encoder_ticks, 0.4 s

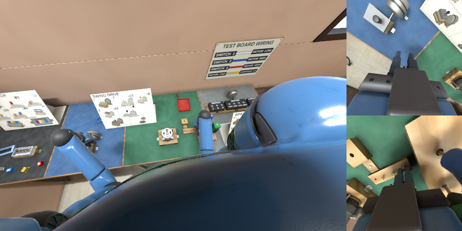R joints 26 -11 103 0 -92 4, 337 -342 884, 0 0 -100, -50 -87 0, 8. L joints 21 5 116 2 -109 -8, 461 354 1048, 20 5 -98, 21 -98 0, 22. Torso joints 832. Base. Camera 91 -25 1740, 45 -19 -87, -39 -92 0
2345,1923,3220,2047,1001,2092,8,2286,2102,3366,2068,813,1957,22,832,0,0,2048

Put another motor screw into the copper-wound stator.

2345,1920,3277,2047,948,2092,0,2286,2102,3366,2068,813,1957,22,832,0,0,2048
